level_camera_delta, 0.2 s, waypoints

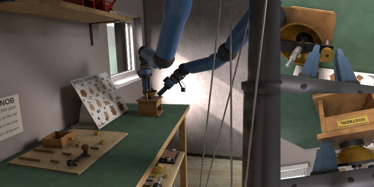R 111 300 1584, -68 69 24, -32 0 -95, 0. L 24 249 1497, -1 100 1, -38 1 -93, 31. Base. Camera 1219, -1 18 98, 100 6 0

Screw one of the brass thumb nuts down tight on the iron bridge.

R500503499500500499501 L500500501500446500500 B500500500
